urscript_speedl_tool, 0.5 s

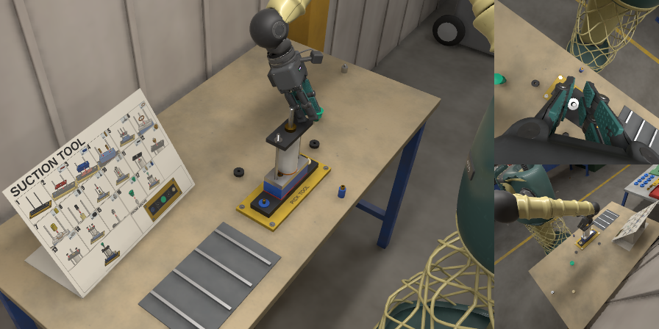R 152 817 1037, 43 89 -14, -30 -1 -95, 19. Base. Camera 1058, 0 69 72, 100 -1 0

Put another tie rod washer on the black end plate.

speedl(in_tool([0.000, 0.000, -0.001, 0.00, 0.00, 0.00]), a=5)
rq_move(179)
set_base([0.000, 0.000, 0.000])
